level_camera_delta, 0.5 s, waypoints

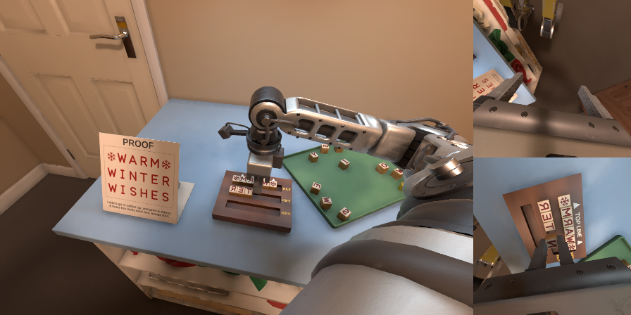R 53 401 334, 0 100 0, 20 0 98, 21. L -298 197 -5, 0 100 0, -79 0 -61, 110. Base. Head -37 43. Camera 474, 0 68 73, 100 0 0

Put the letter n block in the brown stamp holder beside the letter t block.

R500506500500500500491 L500500500 B500500500
